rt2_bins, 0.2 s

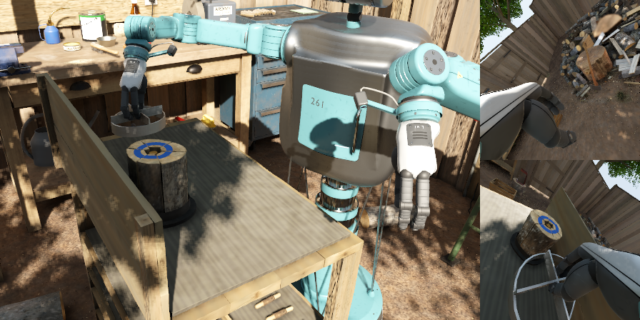R 521 -371 188, 0 0 -100, 88 47 0, 14, tips 16 32 124, 21 56 125, 4 66 125. L 587 351 243, 3 8 -100, -87 -48 -7, 47, tips 16 -15 125, 21 -78 126, 4 -78 126. Base. Camera 1174 482 620, -69 -54 -48, -62 78 2

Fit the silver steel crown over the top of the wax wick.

0 133 137 140 128 128 99 255 128 128 128 128 128 128 128 128 128 128 128 128 128 128 128 129 128 128 128 128 128 128 128 128 128 128 128 128
